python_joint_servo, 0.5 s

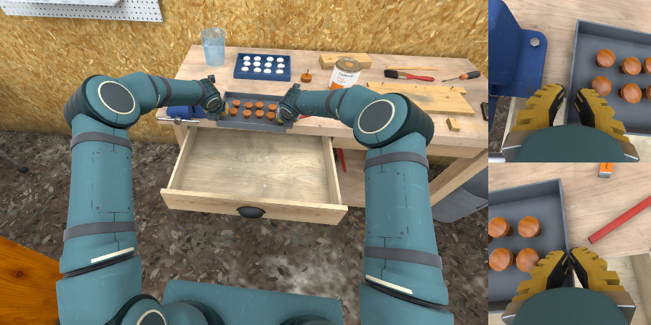R joints 1 65 15 68 103 -32 60, 785 -83 906, 58 -1 -82, -2 -100 0, 1. L joints 13 59 20 73 -75 28 -134, 780 183 923, 58 -2 -81, -3 -100 0, 18. Torso joints 112. Camera 85 8 1502, 61 7 -79, 11 -99 0
right.servo_j([0.010, 1.134, 0.253, 1.195, 1.800, -0.552, 1.042])
right.gripper.move(0.001)
left.servo_j([0.226, 1.025, 0.352, 1.282, -1.311, 0.487, -2.331])
left.gripper.move(0.018)
torso.move(0.112)

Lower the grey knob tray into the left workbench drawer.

right.servo_j([0.010, 1.134, 0.254, 1.194, 1.800, -0.553, 1.039])
right.gripper.move(0.000)
left.servo_j([0.225, 1.073, 0.345, 1.233, -1.314, 0.475, -2.343])
left.gripper.move(0.000)
